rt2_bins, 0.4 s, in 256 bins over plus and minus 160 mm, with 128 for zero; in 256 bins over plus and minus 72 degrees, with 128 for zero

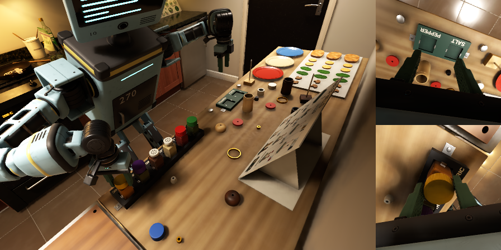R 380 -325 932, -1 0 -100, -78 -63 0, 49. L 344 378 1041, 1 0 -100, -9 100 0, 58. Base. Camera 843 -455 1479, -53 56 -64, 77 62 -10

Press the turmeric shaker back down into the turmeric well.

0 127 129 133 128 128 128 121 128 128 128 128 128 128 120 128 128 128
